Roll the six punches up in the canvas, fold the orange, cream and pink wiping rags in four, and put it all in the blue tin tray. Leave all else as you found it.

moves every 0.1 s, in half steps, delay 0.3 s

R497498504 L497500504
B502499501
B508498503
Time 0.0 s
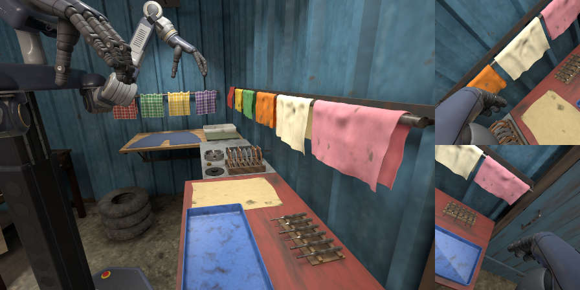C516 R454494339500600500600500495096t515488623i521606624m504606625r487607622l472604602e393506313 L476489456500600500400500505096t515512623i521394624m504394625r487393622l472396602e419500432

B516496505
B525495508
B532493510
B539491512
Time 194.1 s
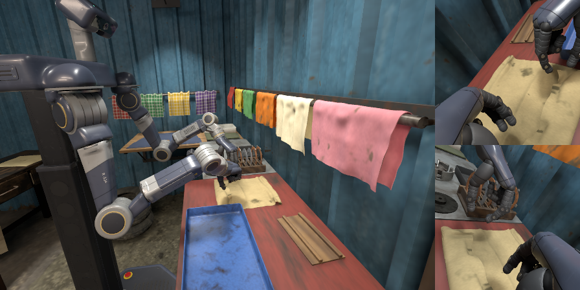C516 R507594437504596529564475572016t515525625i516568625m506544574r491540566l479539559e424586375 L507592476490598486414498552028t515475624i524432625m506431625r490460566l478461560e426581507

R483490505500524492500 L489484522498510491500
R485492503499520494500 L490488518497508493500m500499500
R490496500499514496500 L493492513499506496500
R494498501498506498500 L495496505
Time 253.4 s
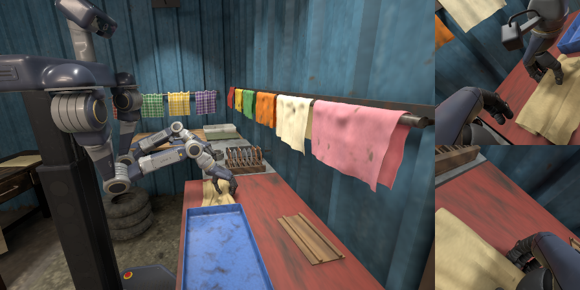C516 R504611449501600500599499512029t516529623i521574625m504573625r488572622l472573609e406578422 L485593490530594484417534544052t515487624i524420625m507419625r490460566l479461560e383586490

hold
Rt500502500r500497500l500497500
Rt501514498i500494499m500496499r500495500l500495500
Rt502525494i500488498m500493498
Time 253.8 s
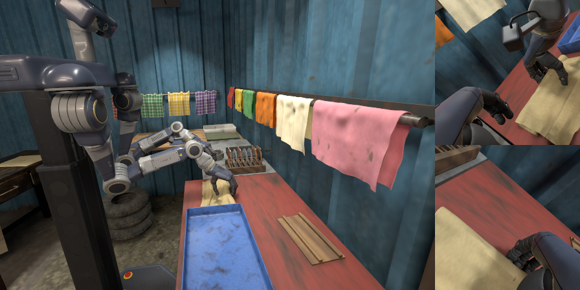C516 R504611449500600500599500512041t515519624i521575625m504575626r488575622l472576609e406579422 L485593490530594484417534544052t515487624i524420625m507419625r490460566l479461560e383586490

Rt502528491i500485497m500491497r500497500
Rt502524492i499485497m500492498r500497500l500497500
Rt502517495i499487498r500497500
Rt501513496i499489498m500494499r500496500l500497500 L500500498
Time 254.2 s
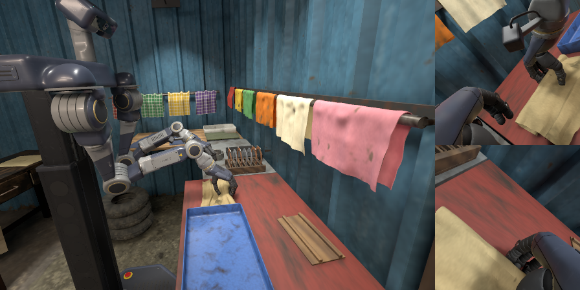C516 R504611449500600500599500512029t516528623i521572625m504572625r488571622l472572609e406579422 L485593490530594484417534544052t515487624i524420625m507419625r490460566l479461560e383586490

Rt501509498i500491499m500495500r500496499l501497500
Rt501508499r500496499
Rt501506499i500493499m500496500l500498500
Rt501508498i500492498m500496499r500496500l500498500
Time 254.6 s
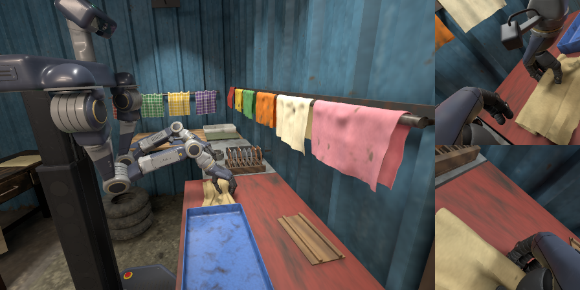C516 R504610449501600500599499512021t515533622i520570625m504569624r488568622l472569609e406578423 L485593490530594484417534544052t515487624i524420625m507419625r490460566l479461560e383586490

Rt500506498i500493498l500498500
Rt500503499i500495499m500498499
Rt500501500i500497500m500499500
Rt500501500i500498500
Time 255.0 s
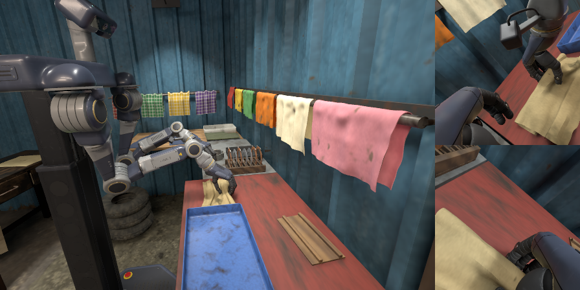C516 R504610449501600500599499512022t516532623i521569625m504568625r488566622l472566609e406578423 L485593490530594484417534544052t515487624i524420625m507419625r490460566l479461560e383586490

hold
Rt500501500
Rt500500501i500498500
Ri500499500
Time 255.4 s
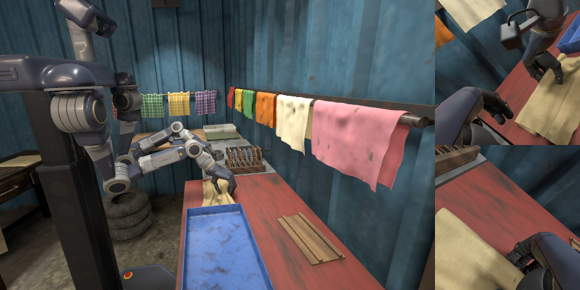C516 R504610449500600500599500512023t516530623i521569625m504568625r488564622l473565609e406578423 L485593490530594484417534544052t515487624i524420625m507419625r490460566l479461560e383586490

Rt500500501
hold
Rr500498499
Rl500499500
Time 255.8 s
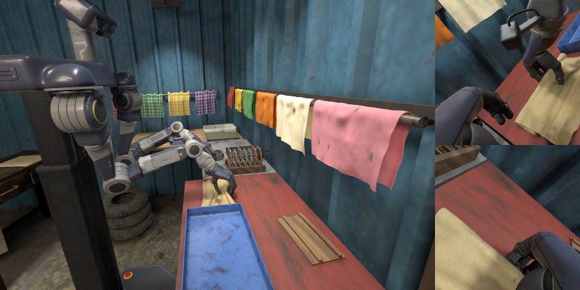C516 R504610449500600500599500512027t515527624i521569626m504567625r488564622l473565609e406578423 L485593490530594484417534544052t515487624i524420625m507419625r490460566l479461560e383586490

hold
hold
Rt500506499i500497499
Rt501518495i500491498m500496499
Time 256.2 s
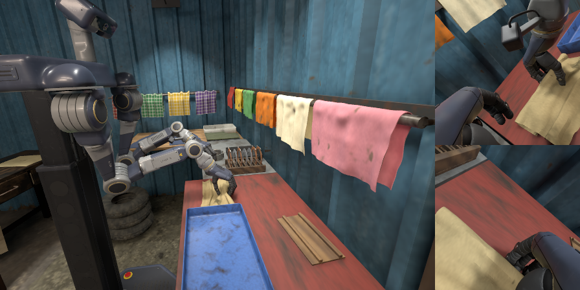C516 R504611449500600500599500512029t516525625i521569626m504568625r487564622l472565609e406578422 L485593490530594484417534544052t515487624i524420625m507419625r490460566l479461560e383586490

Rt502531489i500484496m501492498
Rt503537485i500480494m501490497
Rt503532487i499482494m501491497
Rt502520493i499486496m500493498r500498500l500499500
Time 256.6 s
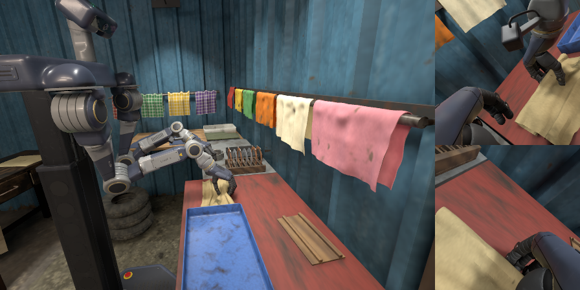C516 R504611449500600500599500512027t516526625i521569625m504567625r487564622l472564609e406578422 L485593490530594484417534544052t515487624i524420625m507419625r490460566l479461560e383586490

Rt501511496i499488497m500495499r500497500l500498500
Rt500506499i500491498m500496500
Rl500498500
Rt500505499i500492498
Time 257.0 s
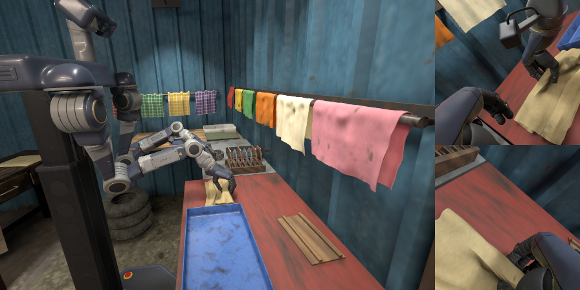C516 R504609449501600500599499512009t516541620i520566625m504564624r487563622l472564609e406578423 L485593490530594484417534544052t515487624i524420625m507419625r490460566l479461560e383586490

Rr500498500
Ri500492498
Rt500507498i500491498
R496510497t501508498
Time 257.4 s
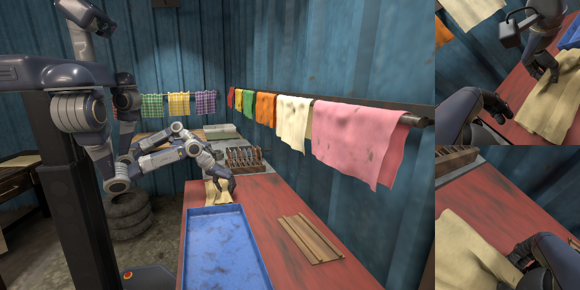C516 R504609449501600500599499512011t516539621i521565625m504564625r487562622l472563610e406578423 L485593490530594484417534544052t515487624i524420625m507419625r490460566l479461560e383586490

R498506498t500505499i500493498m500497499
R498502498l500499500
R498496498i500492498m500497499r500498499
R500490498t500508498m500497499
R500486500t500510497i500491498m500497499l501499500e500492512
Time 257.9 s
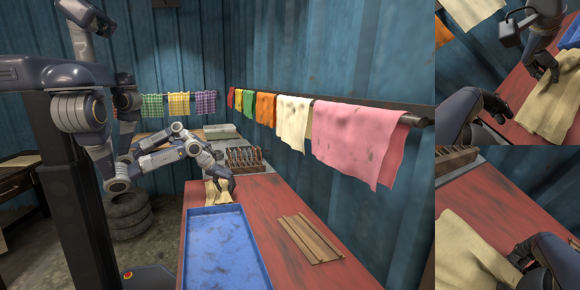C516 R504609449500600500599500512011t516538622i521565625m504564625r487561622l472563610e406578423 L485594490530594484417534544052t515487624i524420625m507419625r490460566l479461560e383586490

R500482500t501511496m500496499r500498500e496488520
R498482498t501513495i500490497l500498500e496486520
R500482500t501514495i499489497m500495499
R500482500t501515494
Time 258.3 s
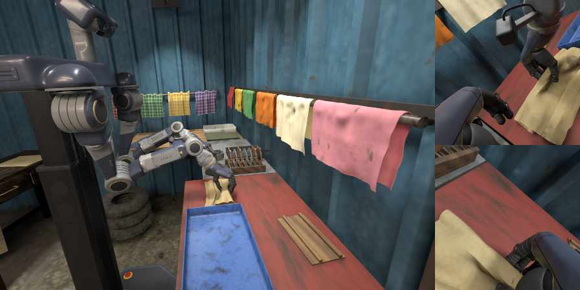C516 R505608449500600500599500512011t516537623i521564625m504562624r487561622l472562610e406577425 L485593490530594484417534544052t515487624i524420625m507419625r490460566l479461560e383586490

R500482498t501517494i499488496m500495498r500498499
R500484498t501518493i500487496m500495498
R498484500t501519493m501494498l501499500
R498486500t501521491i500486495r501498500l501498500
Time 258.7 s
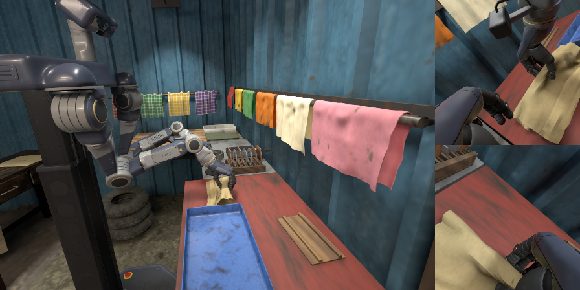C516 R505605449500600500599500512010t516537623i521564625m504562625r487560622l472561610e406575428 L485593490530594484417534544052t515487624i524420625m507419625r490460566l479461560e383586490

Rt501522491i499485495m501493497
Rt502524490i499484495r500498500
Rt502525489m500492497
Rt502526488i500483494
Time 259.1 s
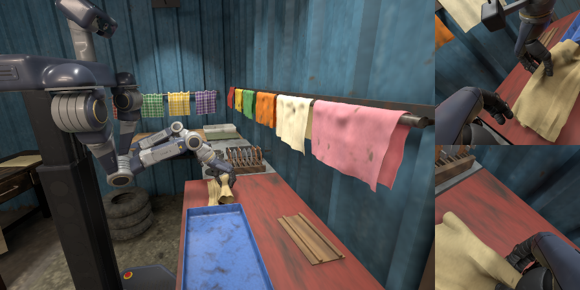C516 R505602449500600499599500512010t517537623i521564625m504561625r487559622l472560610e407574429 L485593490530594484417534544052t515487624i524420625m507419625r490460566l479461560e383586490

Rt502527488i500482494m500491497r500498500l500499499
Rt502528487i500481493m500491496
Rt502530486i499480493l500498500
Rt502531485m500490496r500498499
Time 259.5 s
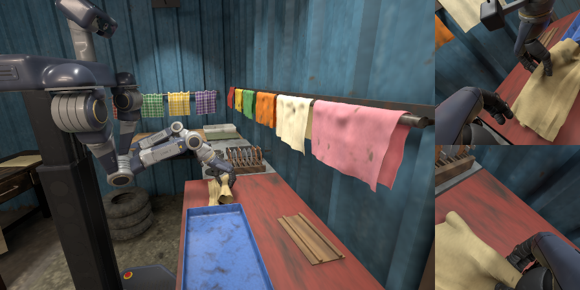C516 R505602449500600499599500512010t517537623i521563626m504561625r487558622l473559610e407574429 L485593490530594484417534544052t515487624i524420625m507419625r490460566l479461560e383586490

Rt502532484i498479492
Rt502533483i499478492m501490496r501498499
Rt502534482i500477491m501490495
Rt503535481m501489495
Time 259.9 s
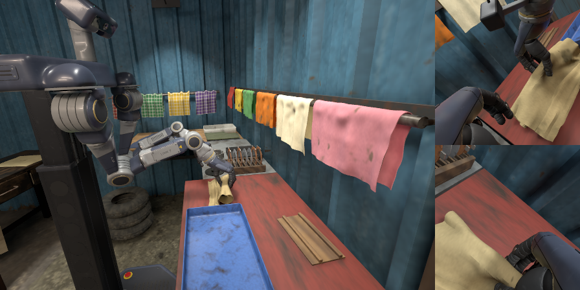C516 R505602449500600500599500512010t518537624i521563626m504560625r487557622l473558610e407574429 L485593490530594484417534544052t515487624i524420625m507419625r490460566l479461560e383586490

Rt503536480i499476490r500498500l500499499
Rt502537480
hold
Rt502537480m501489495l500499500
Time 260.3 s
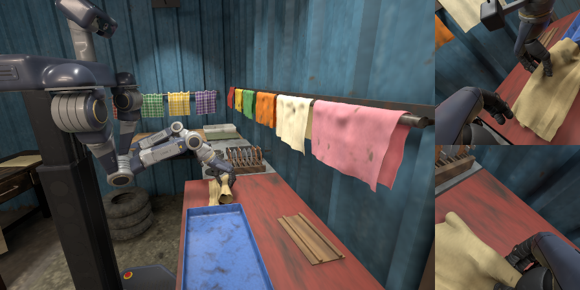C516 R505602449500600500599500512009t518536624i522562626m504559625r488557622l473558610e407574429 L485593490530594484417534544052t515487624i524420625m507419625r490460566l479461560e383586490

hold
hold
hold
Rl500499500
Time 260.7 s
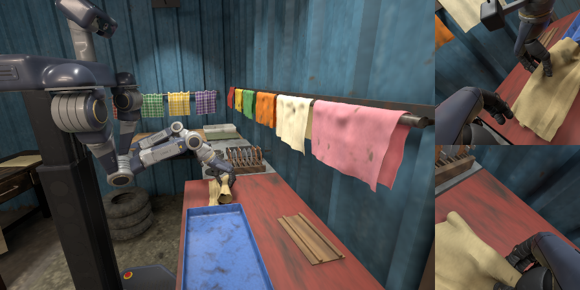C516 R505602449500600500599500512009t519537624i521563626m504559625r487556622l473557609e407574429 L485593490530594484417534544052t515487624i524420625m507419625r490460566l479461560e383586490

R498496498r500498500
R502494498
R506490499
R512486500
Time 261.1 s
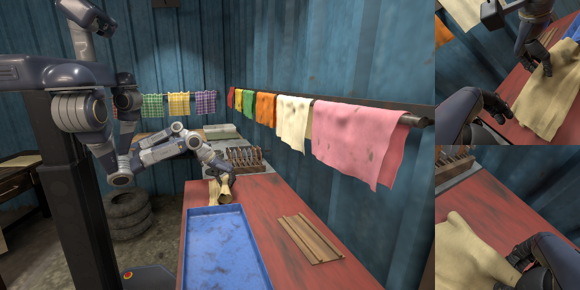C516 R505602449500600499599500512009t519537624i521563626m504559625r487556622l473557609e407574429 L485593490530594484417534544052t515487624i524420625m507419625r490460566l479461560e383586490

R516484501e512480529
R520482500e515472538
R522478502e518472534
R522478502e520468535
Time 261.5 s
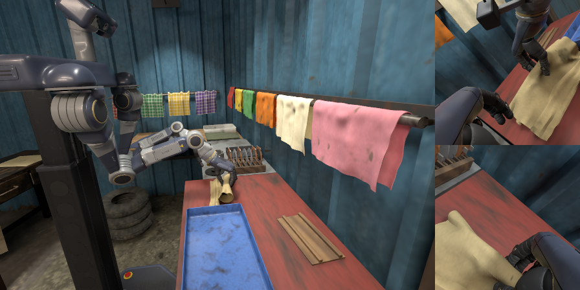C516 R507601449500600499599500512009t519537624i521563626m504559625r487555622l473557609e408573431 L485593490530594484417534544052t515487624i524420625m507419625r490460566l479461560e383586490

R522478500e520466535
R522476500e522474525
R522476502e523478519
R522476500e520464531
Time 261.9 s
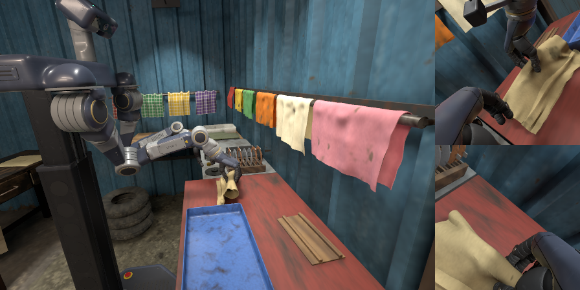C516 R513597450500600500599500512009t519537624i521563626m504559625r487555622l473557609e413565441 L485593490530594484417534544052t515487624i524420625m507419625r490460566l479461560e383586490

R522476500e514432552
R518476502e511400566
R511478504500500498500e507402555
Re505446527
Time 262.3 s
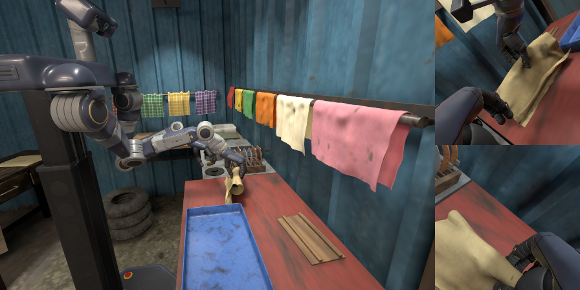C516 R518593451500600499599500512009t519537624i521563626m504559625r487555622l473557609e417560445 L485594490530594484417534544052t515487624i524420625m507419625r490460566l479461560e383586490

hold
hold
Rt502538479
Rm500489495l500499500
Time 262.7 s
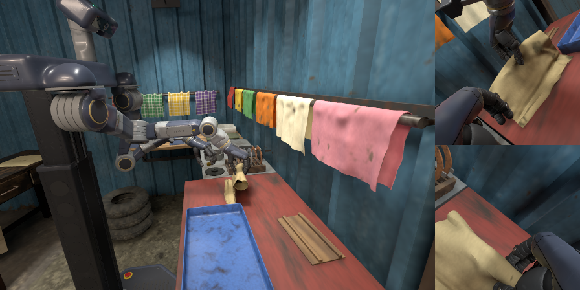C516 R521590452501600500599499512009t519537624i521563626m504559625r487555622l473556609e418543455 L485594490530594484417534544052t515487624i524420625m507419625r490460566l479461560e383586490

hold
hold
Ri498475490
hold
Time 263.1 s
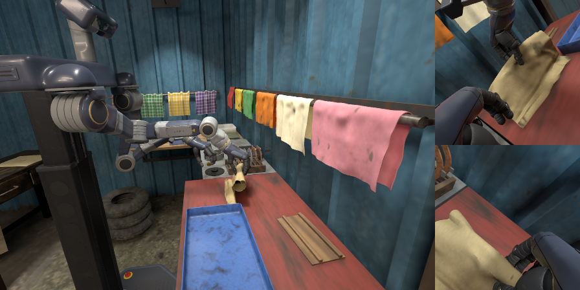C516 R521590451501600500599499512008t520537624i521563626m504558625r487555622l473556609e418543455 L485593490530594484417534544052t515487624i524420625m507419625r490460566l479461560e383586490

hold
Rt500535480
hold
Rt498533481l500499500
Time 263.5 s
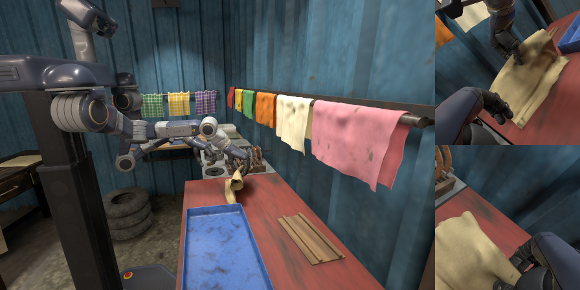C516 R521590451501600500599499512006t521540623i515563626m503558624r487554622l473556609e418543455 L485594490530594484417534544052t515487624i524420625m507419625r490460566l479461560e383586490

Rr500499500
hold
Rm501490496
hold
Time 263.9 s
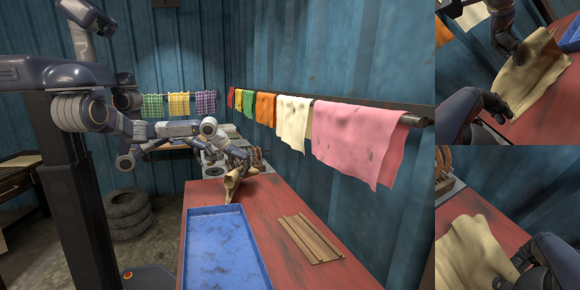C516 R521590451501600500599499512004t524542622i515564626m503557624r487554622l473555609e418543455 L485594490530594484417534544052t515487624i524420625m507419625r490460566l479461560e383586490

Rt497528483
Rm501494497
hold
hold
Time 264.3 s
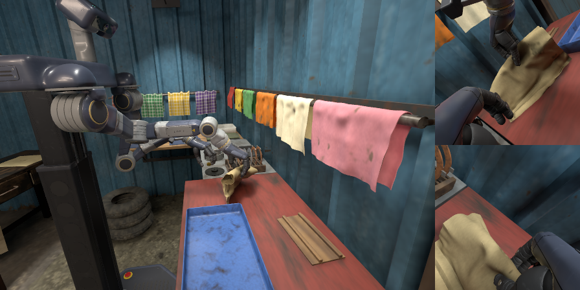C516 R521590451501600500599499512000t524546621i515561625m503553623r487553622l473555609e418543455 L485594490530594484417534544052t515487624i524420625m507419625r490460566l479461560e383586490

Ri504476491
hold
hold
Rt497529483i501475490m501493497r500499500
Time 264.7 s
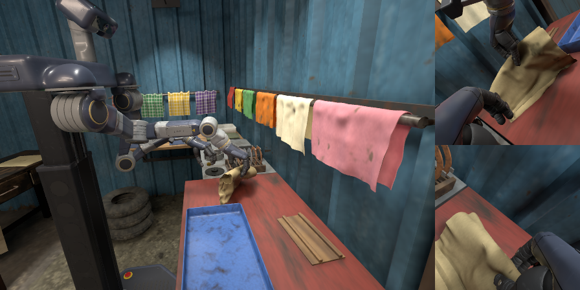C516 R521590451501600500599499512000t524546621i515561625m504553623r487553622l473555609e418543455 L485594490530594484417534544052t515487624i524420625m507419625r490460566l479461560e383586490

Rl500499500
hold
hold
hold
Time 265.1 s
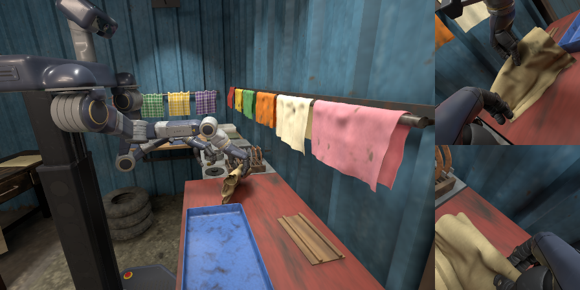C516 R521590451501600500599499512000t523545622i519561626m504554624r487553622l473555609e418543455 L485594490530594484417534544052t515487624i524420625m507419625r490460566l479461560e383586490

hold
hold
hold
hold
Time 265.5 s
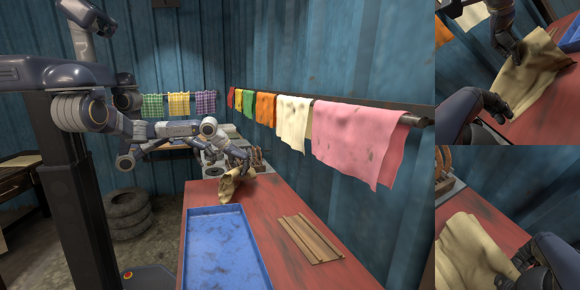C516 R521590451501600500599499512000t523546621i515561625m504552623r487552622l473554609e418543455 L485594490530594484417534544052t515487624i524420625m507419625r490460566l479461560e383586490

hold
hold
hold
hold
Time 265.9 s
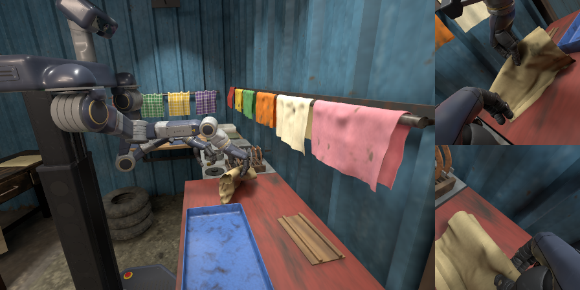C516 R521590451501600500599499512000t523546621i515561625m504552623r487552622l473554609e418543455 L485594490530594484417534544052t515487624i524420625m507419625r490460566l479461560e383586490

hold
hold
hold
hold
